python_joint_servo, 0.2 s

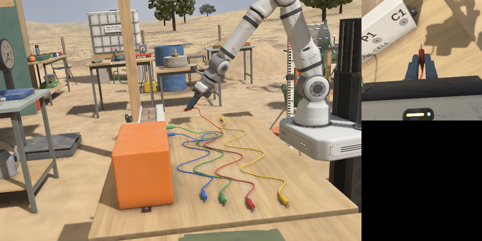R joints 16 13 127 -41 3 -119, 565 -150 83, 57 -20 -79, -53 -83 -18, 12. Torso joints 370. Camera 898 1251 431, -19 -94 -27, -97 22 -8
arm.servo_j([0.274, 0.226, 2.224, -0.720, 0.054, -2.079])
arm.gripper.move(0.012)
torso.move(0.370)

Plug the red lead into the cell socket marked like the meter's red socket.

arm.servo_j([0.307, 0.263, 2.235, -0.555, -0.098, -2.408])
arm.gripper.move(0.000)
